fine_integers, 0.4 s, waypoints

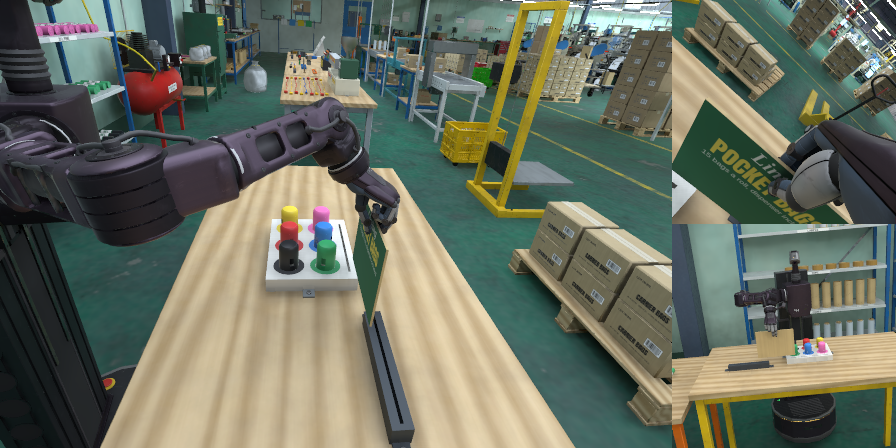R 593 -267 1037, 0 0 -100, 99 -17 0, 0, tips 13 33 104, 20 43 105, 5 43 105, -8 35 48, -18 34 44. Base. Camera 368 -772 1343, 26 84 -48, 96 -26 7
59348,-26705,103706,-23987,-20248,-66,0,1260,3262,10380,1967,4262,10511,527,4275,10493,-811,3490,4777,-1806,3366,4363,0,0,0

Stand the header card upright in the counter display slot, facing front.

58522,-11304,103678,-25531,-21538,-1487,0,1900,7110,7796,1381,2178,9308,302,2274,9098,-816,3501,4749,-1777,3370,4367,15,15,2
